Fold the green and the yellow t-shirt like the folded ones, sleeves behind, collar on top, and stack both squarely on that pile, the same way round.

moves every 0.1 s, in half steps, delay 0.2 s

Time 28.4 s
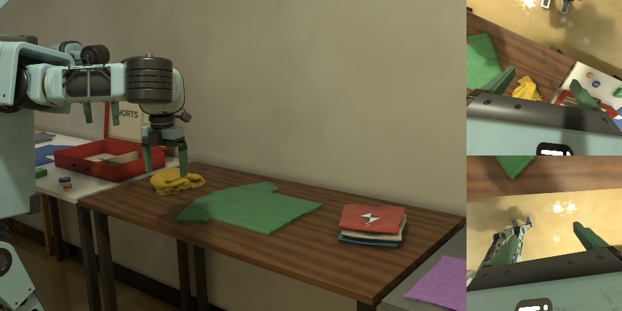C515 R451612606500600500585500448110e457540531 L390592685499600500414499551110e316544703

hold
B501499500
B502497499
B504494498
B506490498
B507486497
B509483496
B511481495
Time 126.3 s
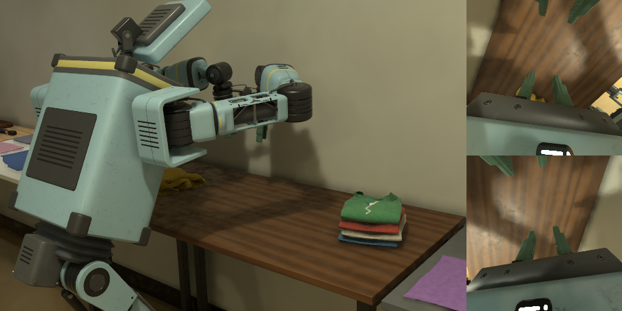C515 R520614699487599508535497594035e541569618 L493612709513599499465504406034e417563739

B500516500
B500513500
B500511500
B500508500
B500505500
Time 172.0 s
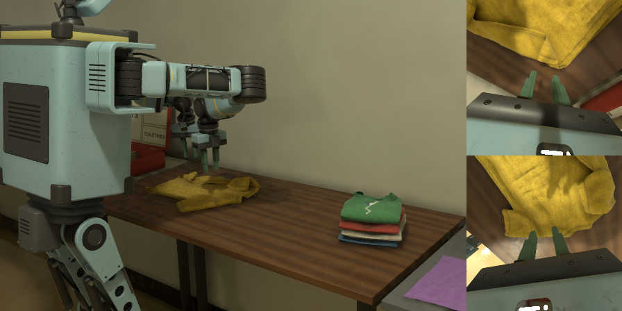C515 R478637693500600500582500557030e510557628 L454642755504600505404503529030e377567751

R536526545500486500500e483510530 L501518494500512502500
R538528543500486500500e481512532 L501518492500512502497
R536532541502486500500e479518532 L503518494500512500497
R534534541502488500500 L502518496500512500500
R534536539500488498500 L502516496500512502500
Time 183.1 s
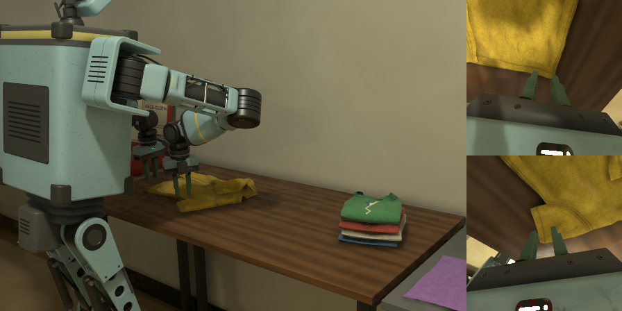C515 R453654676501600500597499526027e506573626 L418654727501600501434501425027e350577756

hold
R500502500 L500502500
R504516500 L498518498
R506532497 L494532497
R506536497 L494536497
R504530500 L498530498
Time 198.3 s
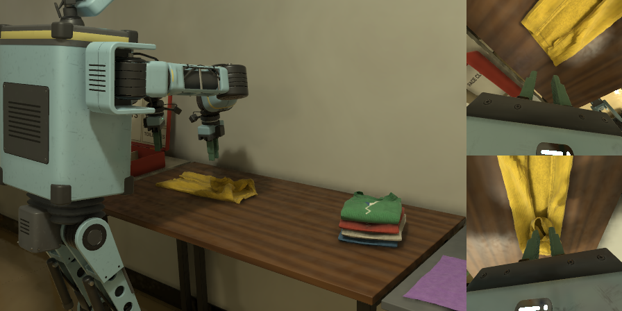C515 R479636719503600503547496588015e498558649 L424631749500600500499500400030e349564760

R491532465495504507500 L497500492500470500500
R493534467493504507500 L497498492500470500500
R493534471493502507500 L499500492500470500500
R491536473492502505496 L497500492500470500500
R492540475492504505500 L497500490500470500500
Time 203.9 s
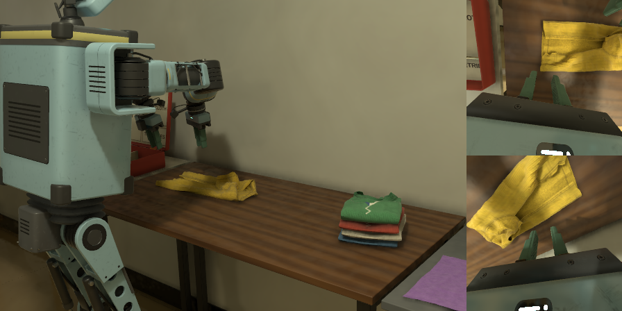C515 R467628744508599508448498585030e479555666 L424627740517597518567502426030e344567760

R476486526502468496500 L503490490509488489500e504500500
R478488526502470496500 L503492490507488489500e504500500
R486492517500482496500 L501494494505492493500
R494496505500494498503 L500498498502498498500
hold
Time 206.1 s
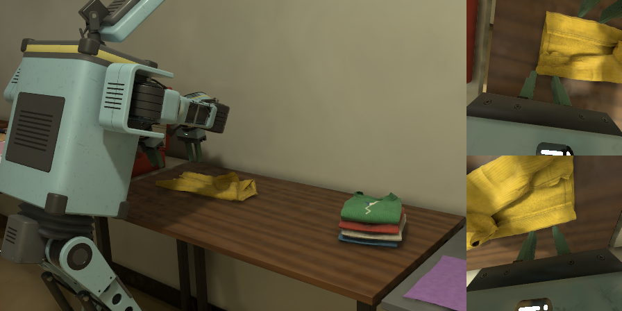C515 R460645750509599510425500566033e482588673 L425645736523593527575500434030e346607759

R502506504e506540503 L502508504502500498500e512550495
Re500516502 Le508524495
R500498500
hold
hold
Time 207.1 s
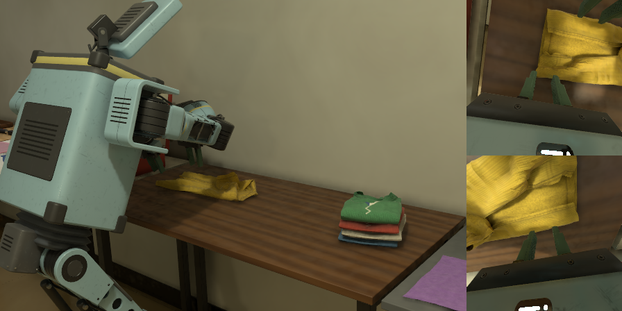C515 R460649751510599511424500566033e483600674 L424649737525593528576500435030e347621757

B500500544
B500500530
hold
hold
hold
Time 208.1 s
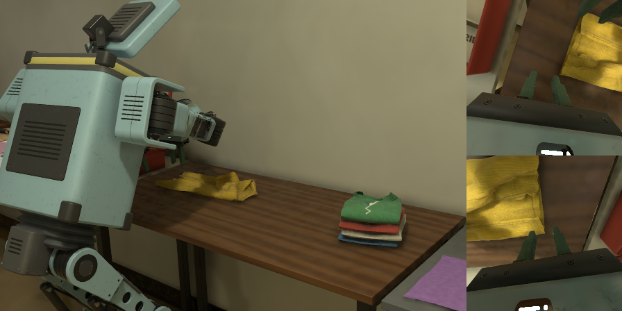C515 R442649761508599513416500554033e476600689 L409649742520593532585500447030e329621750

R515522509492510499503 L552518493492512499500e536500502
R513520509492512499500 L544518494492512499500
R511522507494512499500 L536518495492510499500
R509522505494510499500 L526518497492510499503
R506522503492508499500 L516520498492510499500
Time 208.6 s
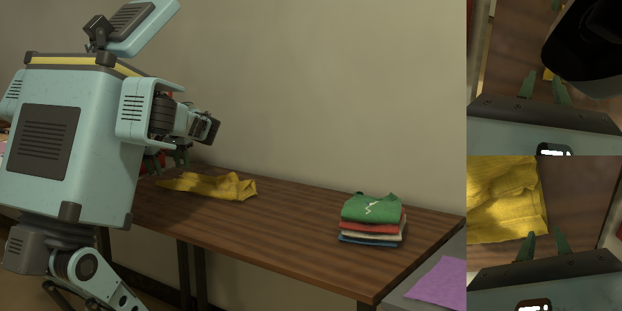C515 R446654764510599505421505561036e471600691 L422654740524594523579495439033e339619753

R502520502496506498500 L508520499496508498500
R500518500 L502520500
R502518498500500500500 L500520500500500500500
R502518500 L500520500
R500518500 L500520500
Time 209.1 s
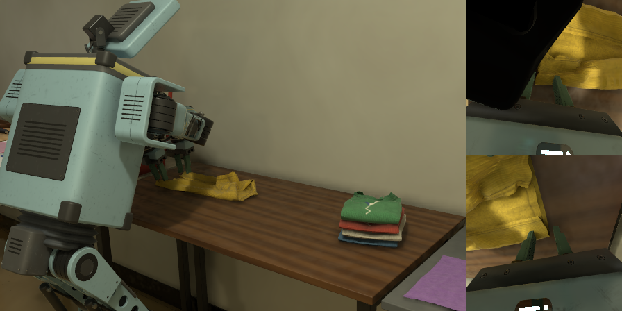C515 R447660764511599500425509566036e466600692 L426659740526595517574492433036e340621752

R498516500 L500518500
R498510500 L500510500
hold
hold
hold
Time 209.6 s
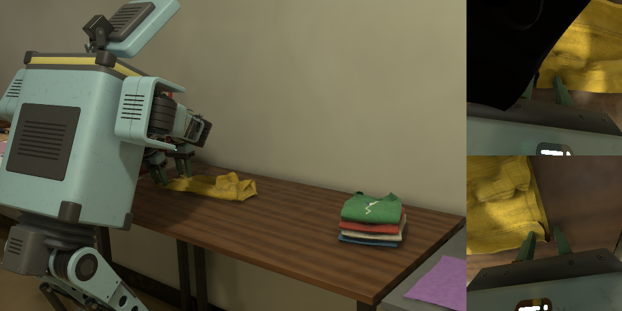C515 R448664764511599499425509566036e465602692 L426663740526595517574492434036e339622751

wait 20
R500506500 L500504500
R500506500500500500493 L500506500500500500493
R502506498 L502506498498500498500
R504506496498500498486 L504506498496500498485
R506506495496500496500 L507506493496502496500
R504506496498500496490 L509506493498502496490
R506506495498502498490 L509506491496500496500
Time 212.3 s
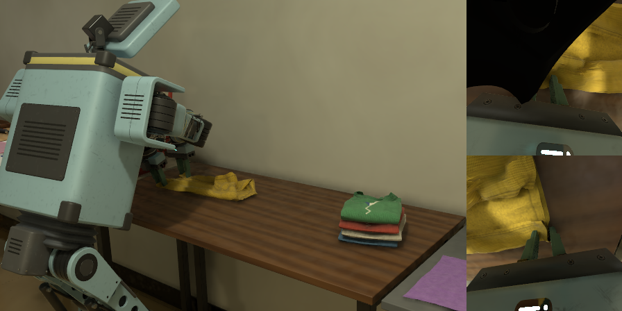C515 R448664764512599499425510565022e465602692 L426664740526595516574491434022e339622751

R506508495498502498493 L508506495496500496493
R508508495498500498495 L508506495496502496493
R508508495498500496500 L504506498498500498500
R508508495496500496500 L506506495498500498500
R508508495 L506506495498500496500
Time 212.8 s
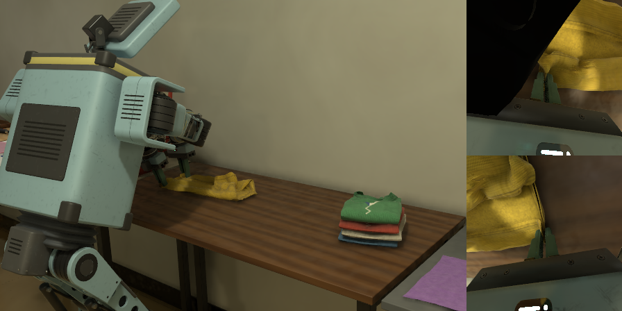C515 R449664763515599497425513565007e465601692 L428664738529595513573487433005e339623750

R508508495 L504506498
hold
hold
L502506500
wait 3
R506494497 L502492500500500504500
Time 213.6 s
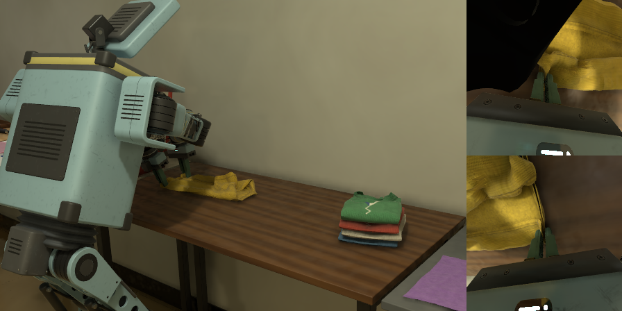C515 R450664762516599495426515565007e464601692 L429664738531594512573485433005e338623750

R506480497500500502500 L504480498
R508470497502500504500 L508470497502500504500
R506466495503500506495 L506466495502500504500
R507464493503500506500 L506464495501500506500
R510466495 L508466495501500506500
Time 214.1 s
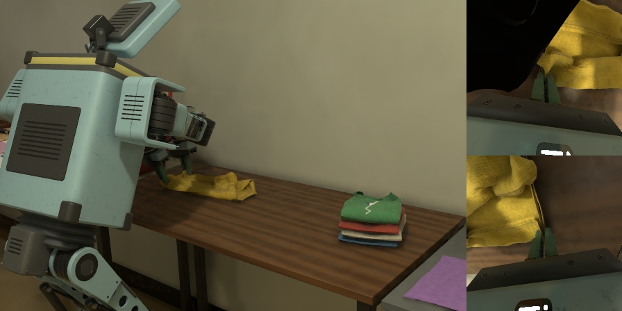C515 R451659762514599496425513565005e468601692 L430659737528595513573487433005e341622751

R513464493501500506500 L513464491503498506500
R517460486501500508500 L517460488503498506500
R522458482503500508500 L522458482503500508500e553470511
R528458479503500506500 L528458477503500508500e558450518
R532458477503500506500 L532456475503500508500e562438520
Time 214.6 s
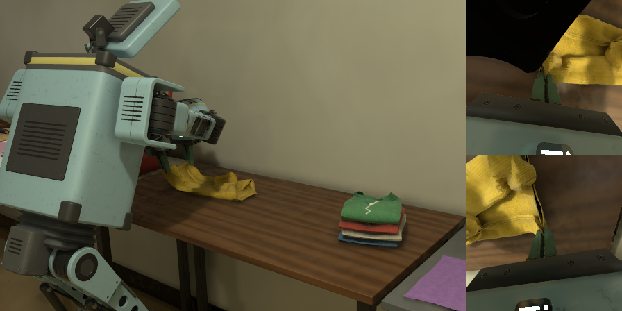C515 R454648759508600498425508565004e476599689 L433649735523596515575492434005e350619752

R534458475503500508500 L534458473503498506500e564432516
R536464472503500508500 L534464473503498506500e561430512
R537466472503500508500e548490473 L536466472503500508500e561428506
R537472470503500508500e551482471 L535470470503500508500e562434496
R537474472503500508500e551480467 L535474470503500508500e561440488
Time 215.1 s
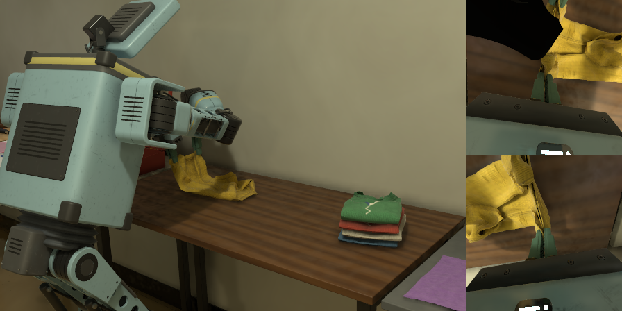C515 R463638752502600501424501565004e490597683 L442638728517597518575499434005e367602757

R537480470503500508500e547488465 L537478470503498510500e561446482
R537478470503500510500 L539478470503498510500e560446478
R539480468503500510500 L541480468505500508500e560440474
R543484468503500510500 L541484466505500508500e557448468
R545486467505500508500 L543486466505498508500
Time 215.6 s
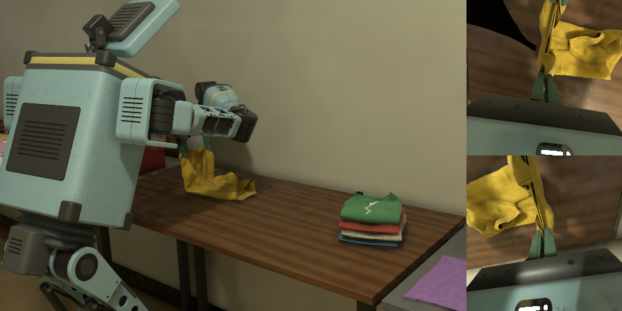C515 R474631744495600505425493565004e503594673 L452631720509597521576507435005e384586753

R541488468505500508500 L541488468503498508500e552474459
R524494480 L524494480e534478473
L507498493
R498500502 L498500500
L498500502500500500500
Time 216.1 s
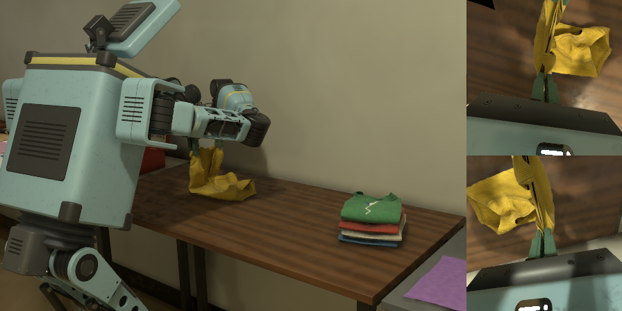C515 R483628737489599508425486565004e512595663 L462628712503597525576514436005e397576744

hold
hold
R496500502 L498500502 B500499499
R493500507 L492500505 B500497498
R489500509 L489500509 B500496498
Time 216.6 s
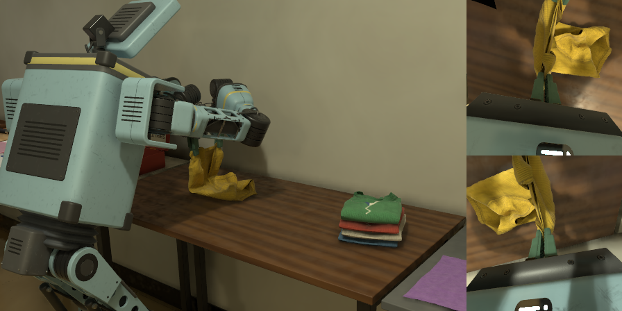C515 R483628737489599508425487565004e512595663 L461628712503597525576514436005e397576744

R487500511500498502500 L489500509500498500500 B499494497
R483500514 L485500513 B499493496
R479500516500498500500 L479500516500498500500 B499491495
R476500520 L478500518500498500500 B499490494
R472500523500498500500 L476502520500496500500 B499489494
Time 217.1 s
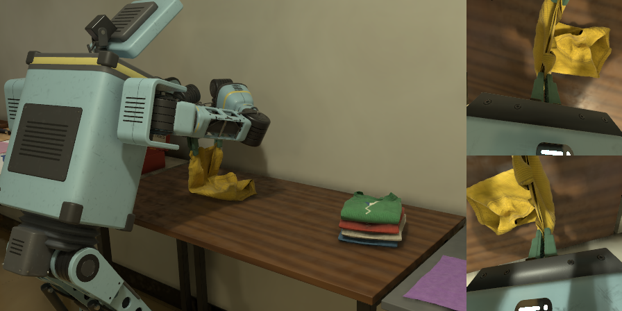C515 R482628737488599508425486565004e512595663 L461628713503597525576514436005e398576745

R470500523502496500500 L474500521 B499488493
R468500525502496500500 L470500523500498502500 B499487492
R466500527 L468500525500496502500 B499486492
R463500530500496500500 L466500527500496500500 B499485492
R461500532 L464500528500496500500 B499484491
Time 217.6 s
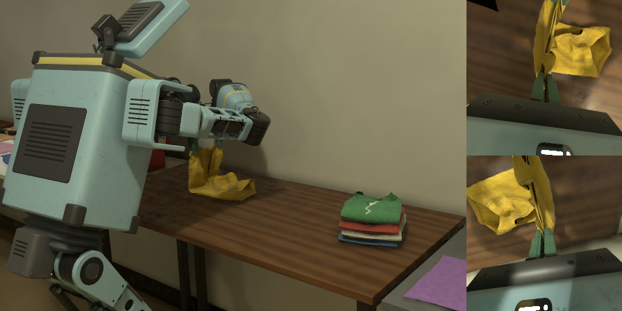C515 R482628737488599508425486565004e512594663 L461628713503597525575514436005e399576746

R461500532500496500500 L464500528500496500500 B499484491
R461500530 L464500528500496500500 B499484491
R461500532502496500500 L465500530500496500500 B499483491
R461500532502496500500 L465500530500496502500 B498483490
R461500530500496500500 L465500530500496502500 B498484490
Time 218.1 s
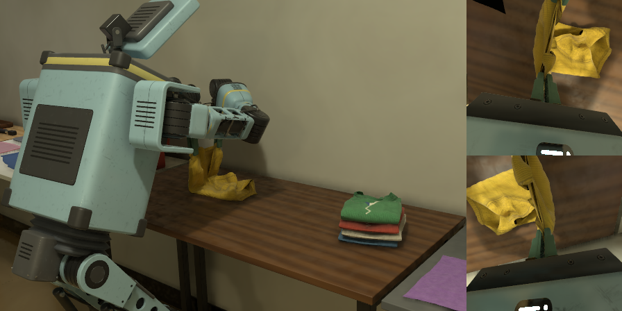C515 R482628737488599508426486565004e511593662 L461628713503597525576513436005e399576747

R461500530500496500500 L464500528 B499484491
R461498532500496500500 L465500530500496500500 B499485491
R465500530 L467502529500496500500 B499485492
R464500528502496500500 L466500525500496500500 B499486492
R466500525 L470500523 B499486492
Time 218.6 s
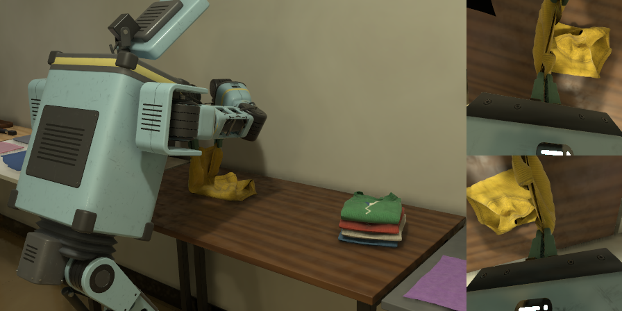C515 R483628737488599507425486565004e509590661 L461628713503597525576514436005e400577747

R470500525500498500500 L472500523500498500500 B499487492
R472500523500498500500 L476500520500496500500 B499489494
R474500521500498500500 L478498518 B499490494
R478500518500498500500 L479500516500498500500 B499491495
R483500514 L483500514 B499492496
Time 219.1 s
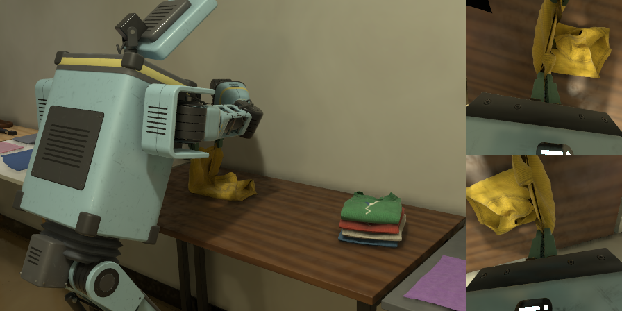C515 R483628737488599508425486565004e506587659 L461628713503597525576514436005e399577746

R487500511500498500500 L487500511 B499494497
R489500509 L491500509500498500500 B500495497
R491500507 L493500507
R496500504 B500499499
L498500500
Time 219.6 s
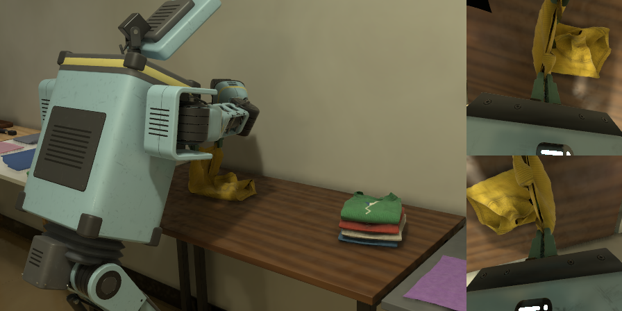C515 R483628737489599507425486565004e503585658 L462628712503597525576514436005e398577745

hold
hold
hold
R521504484504500504500 L521504484502500504500e537492488
R541508470507500507500 L541508468507500507500e568474479
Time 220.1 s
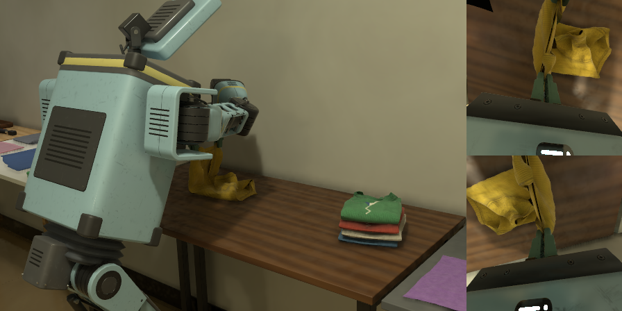C515 R483628737489599508425486565004e503585658 L461628712503597525576514436005e398577745

R551514463507500511500 L549512463509498509500e579476470
R547516465507500511500 L545516467509498509500e575478467
R539518470509500509500 L539518470509500509500e571478463
R537522472509500509500 L537520472509500509500e568488459
R538524474507500511500 L536524472507498509500e560500460
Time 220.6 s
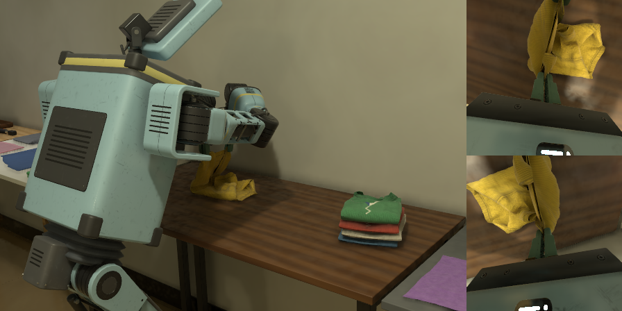C515 R493631729482597514427477564004e517592649 L472631705496595531575523438005e414572739

R536530474507500511500 L534530473507498509500e558498458
R532534477509500509500 L532534477507500509500e558492454
R530538477507500509500 L530536479509500509500
R526536481507500509500 L528536479509498507500
R523538484509500509500 L524538482507498507500
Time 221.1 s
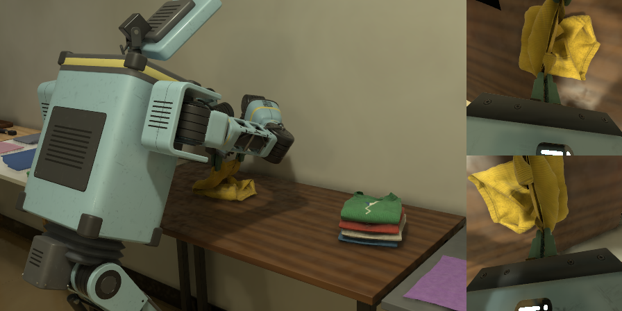C515 R503639722473594521429466562004e527602637 L481639698487592538573535441005e431570728

R519536486509500509500 L519536486507500507500
R519532488507500507500 L517534486507500507500
R515530490505500508500 L515530489507498505500
R511530491507500507500 L515530490507498505500
R509528493507500507500 L511530493507500505500
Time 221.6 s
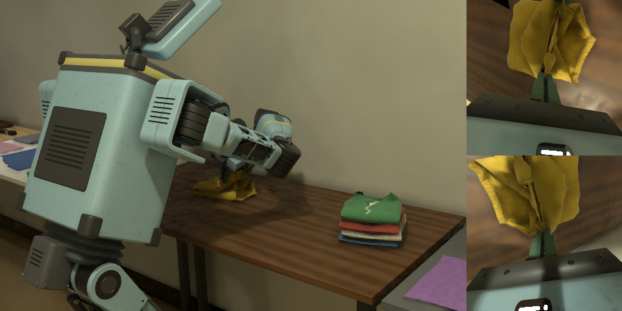C515 R508648718466590528432456559004e531610628 L487648693480587544570544444005e441576717

R508524495507500505500 L509528493505500506500
R504516498502500504500 L506516495502500504500
hold
hold
hold
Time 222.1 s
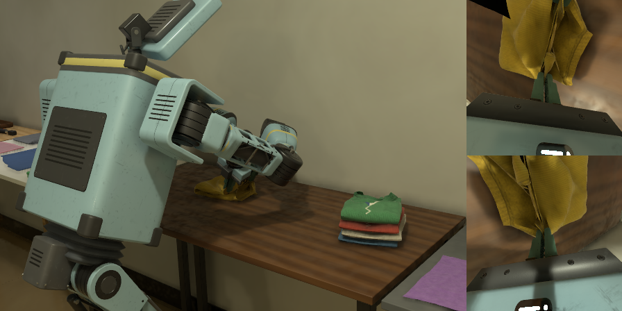C515 R510654717461587531435450557004e531615623 L489654692476584548569550447005e446581710

hold
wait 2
R504502498502500502500 L504504498502500502500
R507504493502500504500 L507506493502500504500
R509506491502502504500 L509508491502500504500
R509504493504500504500 L509506493502498504500
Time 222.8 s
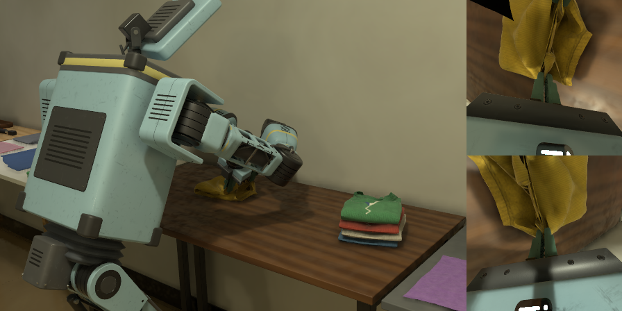C515 R511654716461586532435449557004e531615623 L490655692475584548568551447005e446581709

R507502493504500504500 L507504493504498504500
R507502491502500504510 L509502493502500502505
R509502489500500500506 L511500491
R511500489498500496506 L511500493498500496510
R511500491495500494500 L511500491495500494500
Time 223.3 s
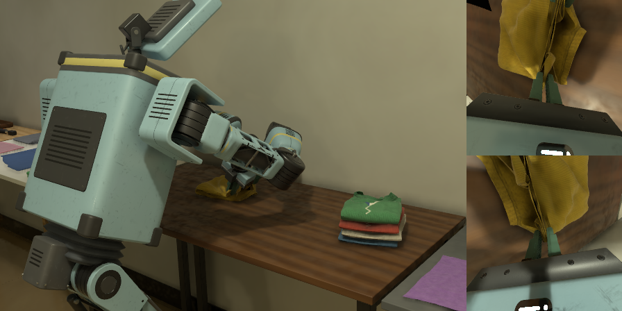C515 R513655714458584534437446556012e532616619 L492656690473582550567554449009e449583704

R511500491493500493510 L511500491493502493510
R509500489493500493500 L511500491493502493500
R507500489493500493504 L512500495493500493504
R505494491489500489500 L510496495491502489500
R503488494481498486504 L508488497486504483503
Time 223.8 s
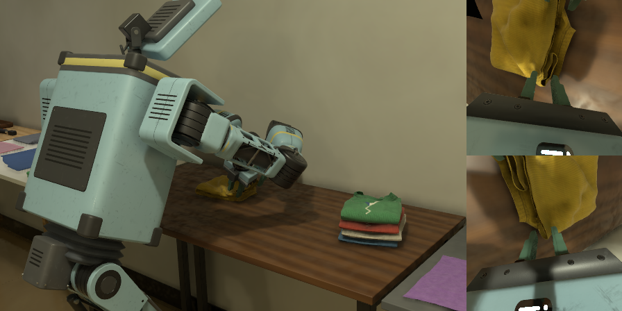C515 R516655711463588530434452558032e534615618 L495656687478586546570547446032e449583704

R501478494478498484500 L508478499484504479500
R499470492476498482504 L508470499482502478505
R499464490476498482500 L508464499482502478500
R497462492478498484500 L508462501484504479500
R498476496487500489500 L504474502491502487500
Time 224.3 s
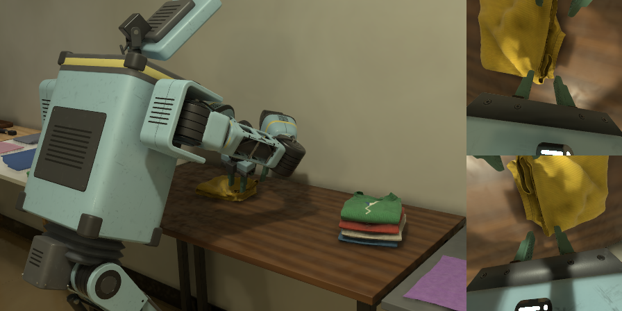C515 R516650709476596513428473564040e534608625 L498651686494594534574527439040e444580713

R498492500496500496500 L500490500496500496500
L502500498
R502500500
R500502500500500500504 L500504500500500500504
R496516502498500500500 L496516502
